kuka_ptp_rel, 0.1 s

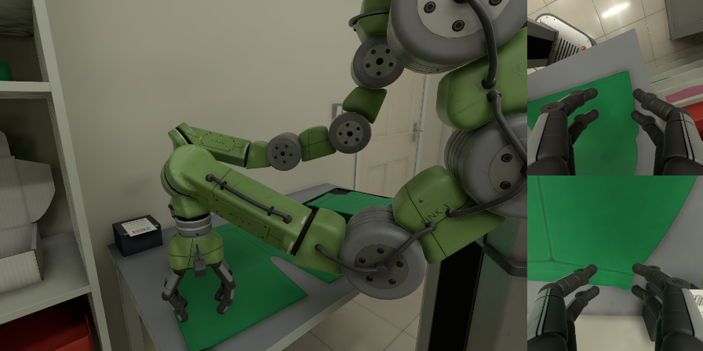R joints 2 19 42 42 133 130 79, 605 -218 892, -1 0 -100, 61 79 -1, 49, tips 18 -33 147, 18 33 147, -18 33 147, -18 -33 147. L joints -10 -25 56 82 120 148 -23, 417 137 877, 0 0 -100, 89 46 0, 50, tips 18 33 147, 18 -33 147, -18 -33 147, -18 33 147. Torso joints 736. Base. Camera 209 548 1232, 20 -95 -24, -98 -20 -2

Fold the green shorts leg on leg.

R: PTP_REL {A1 0.35, A2 2.69, A3 -3.15, A4 -1.02, A5 1.68, A6 -2.61, A7 2.70}
R: GRIP(49.9)
L: PTP_REL {A1 -0.03, A2 1.03, A3 -1.84, A4 0.72, A5 0.17, A6 -0.49, A7 4.34}
L: GRIP(50.0)
